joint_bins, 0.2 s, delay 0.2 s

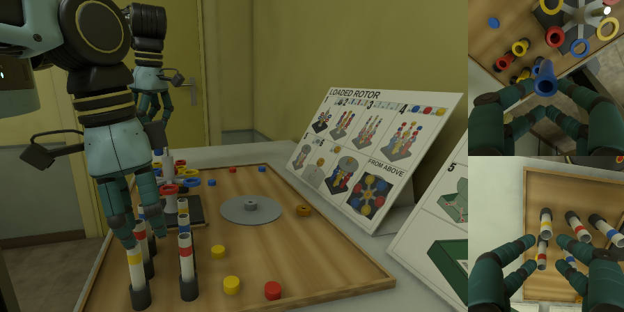R joints 97 86 -107 128 -100 76 125, 393 -324 129, 14 2 -99, -13 99 0, 24, tips 19 -20 131, 19 20 131, -19 20 131, -19 -20 131. L joints 106 17 -101 102 -71 87 -47, 379 16 201, -10 10 -99, -62 -78 -1, 23, tips 19 19 131, 19 -20 131, -19 -7 127, -19 6 127. Torso joints 706. Base. Camera 449 -638 301, 19 94 -28, 98 -21 -3

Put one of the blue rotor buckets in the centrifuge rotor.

128 128 128 128 128 128 128 55 128 128 128 128 128 128 128 128 128 128 128 128 125 120 126 124 126 124 138 19 128 128 128 128 128 128 128 128 128 128 128 128 128 128 128 128
